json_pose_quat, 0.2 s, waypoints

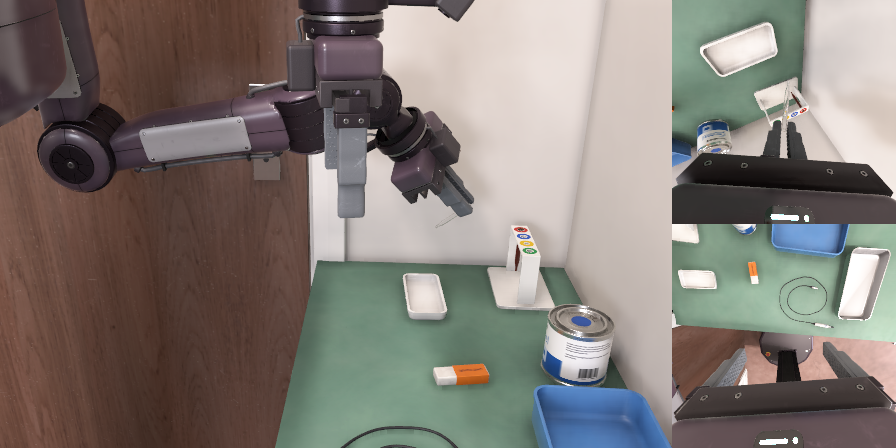R 376 -7 287, 0 0 -100, 0 -100 0, 110. L 567 261 149, 65 15 -75, 32 84 45, 8. Camera 318 -538 474, 9 91 -40, 100 -10 0
{"right": {"position": [0.376, -0.007, 0.287], "rotation": [0.001, 1.000, 0.000, -0.001], "gripper": 0.110}, "left": {"position": [0.567, 0.261, 0.149], "rotation": [0.315, 0.233, 0.905, 0.166], "gripper": 0.008}}

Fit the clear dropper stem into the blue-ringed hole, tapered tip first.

{"right": {"position": [0.376, -0.007, 0.286], "rotation": [0.000, 1.000, 0.000, -0.001]}, "left": {"position": [0.645, 0.289, 0.159], "rotation": [0.534, 0.039, 0.842, 0.058], "gripper": 0.006}}
